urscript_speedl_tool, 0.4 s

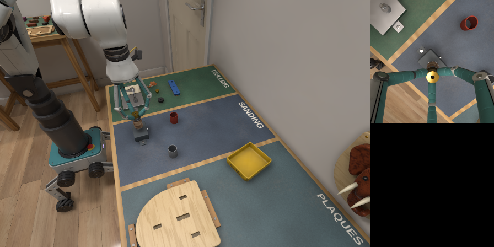R -176 431 448, -1 100 0, 59 1 -80, 19, tips 0 -15 199, 15 8 200, -13 7 199. Base. Camera 534, -1 73 68, 100 2 0

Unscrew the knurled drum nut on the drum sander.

speedl(in_tool([0.000, -0.002, -0.003, 0.00, 0.00, 0.00]), a=5)
rq_move(226)
set_thumb([0.000, 0.029, -0.014])
set_index([-0.037, -0.019, -0.022])
set_middle([0.038, -0.018, -0.023])
set_base([0.000, 0.000, 0.000])
